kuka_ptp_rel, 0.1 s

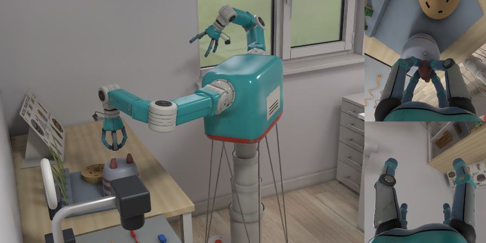R joints 97 91 -35 139 105 -98 30, 329 -278 434, 64 1 -76, 53 72 46, 126, tips 0 -73 123, 72 0 123, 0 72 123, -72 0 123. L joints 16 95 -7 110 97 -94 153, 355 503 200, 1 1 -100, 64 -77 0, 20, tips 0 16 122, 17 0 122, 0 -17 122, -17 0 122. Torso joints 436. Base. Camera -674 1853 920, 44 -82 -35, -89 -46 -5

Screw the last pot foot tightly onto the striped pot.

L: PTP_REL {A1 0.12, A2 -0.16, A3 -0.19, A4 0.07, A5 -0.17, A6 0.03, A7 0.11}
L: GRIP(5.4)
